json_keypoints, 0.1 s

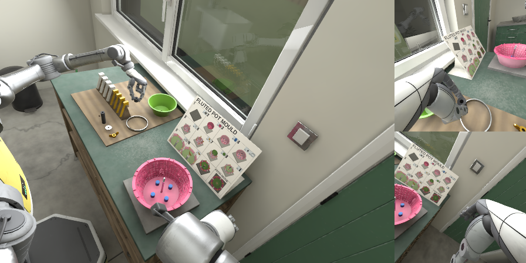R 449 -462 333, 0 0 -100, 100 0 0, 104, tips 9 -10 133, 25 112 135, 6 113 135, -11 113 131. L 650 288 160, -28 -31 -91, -75 67 1, 5, tips 16 -36 134, 17 -65 135, 7 -49 67, -11 -47 60. Base. Camera 237 -513 867, 55 46 -70, 77 -60 22
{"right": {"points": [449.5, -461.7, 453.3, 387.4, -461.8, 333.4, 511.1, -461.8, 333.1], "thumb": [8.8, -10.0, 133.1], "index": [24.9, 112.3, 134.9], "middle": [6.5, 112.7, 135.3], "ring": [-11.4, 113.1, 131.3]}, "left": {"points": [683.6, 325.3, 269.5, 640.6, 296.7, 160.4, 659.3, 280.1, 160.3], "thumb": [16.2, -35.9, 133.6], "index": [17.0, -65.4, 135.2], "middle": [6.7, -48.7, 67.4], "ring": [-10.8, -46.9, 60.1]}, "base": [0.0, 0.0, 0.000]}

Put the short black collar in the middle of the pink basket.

{"right": {"points": [449.7, -461.4, 453.3, 387.5, -461.6, 333.5, 511.2, -461.6, 333.2], "thumb": [8.8, -9.9, 133.1], "middle": [6.5, 112.7, 135.4]}, "left": {"points": [669.9, 267.1, 276.4, 628.5, 236.9, 167.5, 643.3, 223.4, 167.4], "thumb": [20.7, -70.6, 117.4], "index": [23.7, -30.4, 117.2], "middle": [6.7, -48.7, 67.3], "ring": [-10.7, -46.3, 60.2]}}
